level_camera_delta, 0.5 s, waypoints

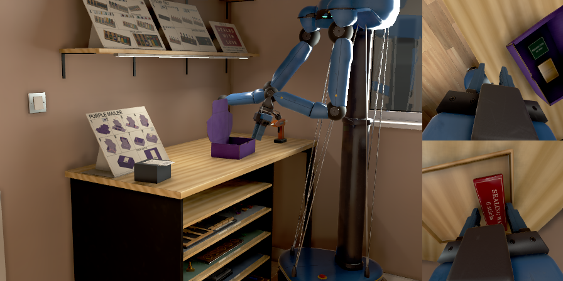R 77 465 2955, 0 100 0, -100 0 2, 61. L 228 373 2375, -32 94 -12, -33 0 94, 36. Base. Camera 493, 0 16 99, 100 -1 0

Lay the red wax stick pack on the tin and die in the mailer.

R500503500500500500494 L500500500 B500500500
